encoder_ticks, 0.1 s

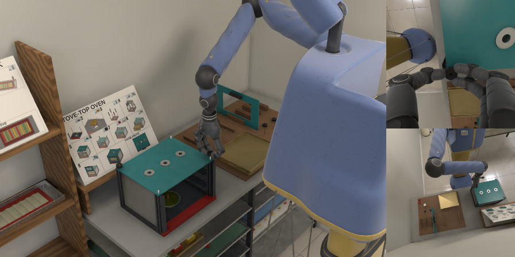R joints 100 17 -117 123 -65 -4 -159, 542 2 239, -2 -1 -100, 99 -14 -2, 13, tips 0 -21 158, 15 16 160, -15 14 159. Torso joints 908. Base. Camera -581 1253 1440, 59 -60 -54, -72 -69 -2
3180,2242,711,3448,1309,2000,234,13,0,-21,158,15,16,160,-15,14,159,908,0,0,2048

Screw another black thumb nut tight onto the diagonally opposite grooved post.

3176,2243,709,3445,1311,1997,231,0,0,-10,153,15,2,153,-15,7,156,908,0,0,2048
